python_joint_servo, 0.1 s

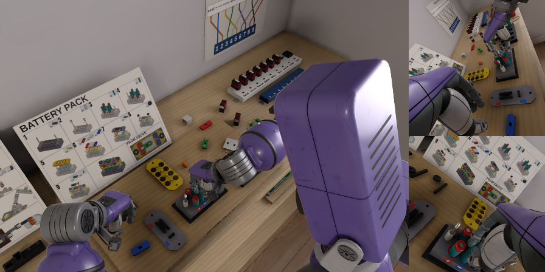R joints 107 33 -84 126 47 -95 89, 463 -34 102, -1 0 -100, 100 0 -1, 10, tips 15 33 125, 24 56 126, 6 59 125, -10 43 56. L joints 80 52 -27 108 89 -90 -20, 487 207 184, 0 0 -100, -46 89 0, 19, tips 15 -30 124, 24 -63 125, 6 -64 125, -10 -40 66. Torso joints 411. Base. Camera 108 333 889, 47 -49 -73, -70 -71 3
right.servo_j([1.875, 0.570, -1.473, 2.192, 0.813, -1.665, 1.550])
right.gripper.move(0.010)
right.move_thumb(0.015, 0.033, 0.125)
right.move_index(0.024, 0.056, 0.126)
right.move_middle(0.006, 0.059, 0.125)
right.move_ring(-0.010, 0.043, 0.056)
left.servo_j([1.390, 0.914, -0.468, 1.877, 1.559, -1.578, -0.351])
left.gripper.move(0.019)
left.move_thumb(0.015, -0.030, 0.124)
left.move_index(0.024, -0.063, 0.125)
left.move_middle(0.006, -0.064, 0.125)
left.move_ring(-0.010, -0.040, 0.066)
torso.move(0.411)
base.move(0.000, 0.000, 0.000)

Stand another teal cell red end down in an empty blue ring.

right.servo_j([1.863, 0.571, -1.482, 2.191, 0.796, -1.658, 1.553])
right.gripper.move(0.000)
right.move_thumb(0.017, 0.045, 0.121)
right.move_index(0.022, 0.049, 0.123)
right.move_middle(0.006, 0.054, 0.123)
